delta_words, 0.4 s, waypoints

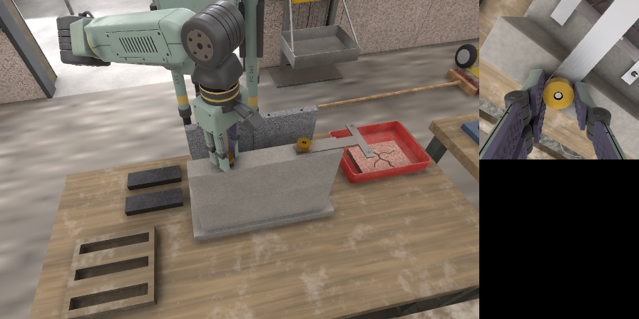R -42 428 390, 0 100 0, 66 0 75, 27. Base. Camera 711, -3 75 66, 100 4 0

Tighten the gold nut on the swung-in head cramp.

R left 1 cw 50 close 27 B500500500
